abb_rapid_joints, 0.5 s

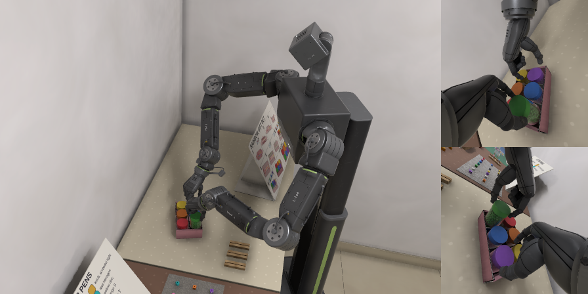R joints 74 32 -125 101 11 -32 82, 452 -55 84, 3 3 -100, 74 67 4, 35, tips 13 7 105, 12 72 106, 5 37 62, -8 34 55, -18 33 50. L joints 32 35 -66 102 35 -47 14, 454 46 100, 3 -3 -100, -67 74 -4, 26, tips 12 -12 104, 12 -64 105, 5 -38 53, -8 -36 47, -18 -35 43. Torso joints 855. Base. Camera 620 1260 1335, -16 -79 -59, -99 15 6
T_ROB_R: MoveAbsJ [74.5,31.8,-125.1,101.4,10.6,-31.9,82.3], vmax, fine, tool0;
T_ROB_R: g_MoveTo 35.3;
T_ROB_R: Set_thumb [13.1,6.6,104.5];
T_ROB_R: Set_index [12.1,72.4,105.6];
T_ROB_R: Set_middle [5.5,36.7,62.2];
T_ROB_R: Set_ring [-8.3,34.3,55.2];
T_ROB_R: Set_little [-18.4,33.2,49.6];
T_ROB_L: MoveAbsJ [32.4,35.3,-65.7,102.1,34.8,-47.3,13.9], vmax, fine, tool0;
T_ROB_L: g_MoveTo 26.1;
T_ROB_L: Set_thumb [12.1,-12.1,104.4];
T_ROB_L: Set_index [11.7,-63.8,105.2];
T_ROB_L: Set_middle [5.3,-37.8,52.6];
T_ROB_L: Set_ring [-8.5,-35.9,46.7];
T_ROB_L: Set_little [-18.2,-34.9,42.6];
Set_torso [855.2];
Set_base [0.0,0.0,0.0];

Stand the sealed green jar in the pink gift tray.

T_ROB_R: g_MoveTo 35.1;
T_ROB_R: Set_thumb [13.0,6.8,104.5];
T_ROB_R: Set_index [12.2,72.3,105.6];
T_ROB_R: Set_middle [5.5,36.1,62.6];
T_ROB_R: Set_ring [-8.3,34.3,55.3];
T_ROB_R: Set_little [-18.1,33.3,49.0];
T_ROB_L: MoveAbsJ [32.2,35.2,-65.8,101.7,34.6,-46.9,13.8], vmax, fine, tool0;
T_ROB_L: g_MoveTo 11.3;
T_ROB_L: Set_thumb [15.3,-37.9,98.5];
T_ROB_L: Set_index [15.7,-38.6,98.2];
T_ROB_L: Set_middle [5.3,-37.9,52.5];
T_ROB_L: Set_ring [-9.0,-35.3,47.2];
T_ROB_L: Set_little [-17.9,-34.9,42.5];
Set_base [-0.2,0.0,0.0];
